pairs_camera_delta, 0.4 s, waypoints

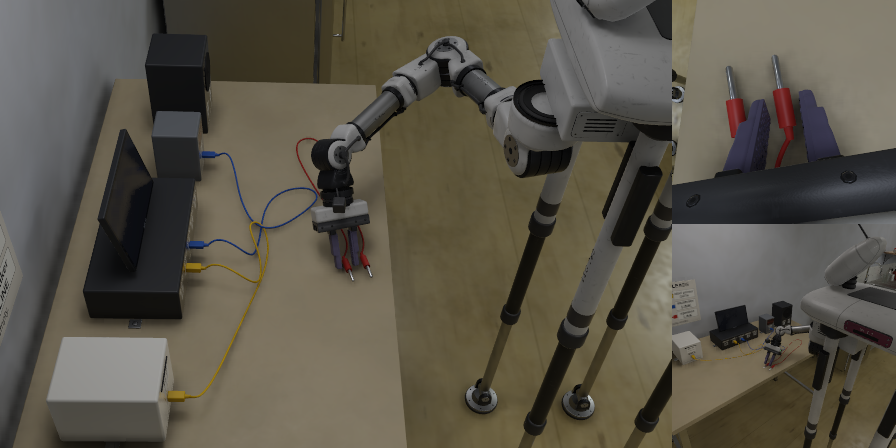R 22 77 1724, 14 97 18, -96 18 -23, 26. Base. Camera 1304, 4 -70 -72

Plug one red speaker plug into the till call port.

position x=+0 y=+1 z=+1 rotation rx=+0.4 ry=-0.6 rz=-0.1 grip=-26
